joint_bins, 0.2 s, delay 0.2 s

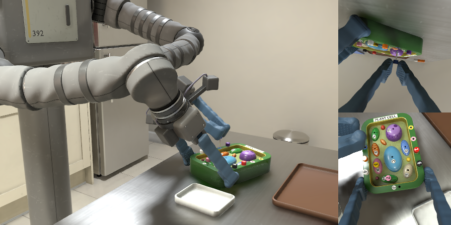R joints 58 13 -40 55 96 -93 -25, 710 -57 24, 15 56 -82, 96 -26 0, 111. L joints 70 19 -91 96 39 -98 -58, 683 28 76, 87 7 -50, -8 100 0, 9. Camera 1066 -623 315, -61 75 -26, 77 63 0

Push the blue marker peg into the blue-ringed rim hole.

128 128 128 128 128 128 128 212 128 128 128 127 128 129 128 13
